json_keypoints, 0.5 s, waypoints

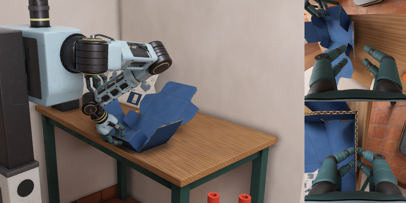R 345 -35 44, 59 -4 -81, -81 6 -59, 0, tips 19 -6 129, 19 6 130, -19 6 130, -19 -6 130. L 473 223 182, 3 -51 -86, 11 86 -50, 38, tips 19 27 131, 19 -27 132, -19 -27 131, -19 27 131. Base. Camera -605 -1077 611, 71 64 -28, 67 -74 0
{"right": {"points": [275.2, -30.6, 141.2, 353.5, -36.0, 49.8, 337.3, -34.9, 38.1], "thumb": [18.7, -6.1, 129.1], "index": [18.6, 6.2, 129.9], "middle": [-18.6, 6.1, 130.0], "ring": [-18.6, -6.4, 130.0]}, "left": {"points": [468.4, 284.5, 284.9, 475.7, 248.3, 167.0, 469.5, 198.4, 196.3], "thumb": [18.6, 27.0, 130.7], "index": [18.6, -27.4, 131.5], "middle": [-18.6, -27.0, 130.8], "ring": [-18.6, 26.6, 130.5]}, "base": [0.0, 0.0, 0.000]}

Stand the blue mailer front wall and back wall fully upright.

{"right": {"points": [275.9, -30.7, 141.0, 354.1, -36.1, 49.5, 337.9, -35.0, 37.8], "thumb": [18.7, 14.6, 116.1], "index": [18.6, -27.7, 103.9], "middle": [-18.6, -26.0, 106.0], "ring": [-18.6, 26.5, 106.0]}, "left": {"points": [483.2, 121.6, 266.4, 509.2, 145.7, 148.2, 504.8, 87.7, 149.7], "index": [18.6, -27.1, 131.4], "middle": [-18.6, -27.3, 130.9], "ring": [-18.6, 26.7, 130.4]}}
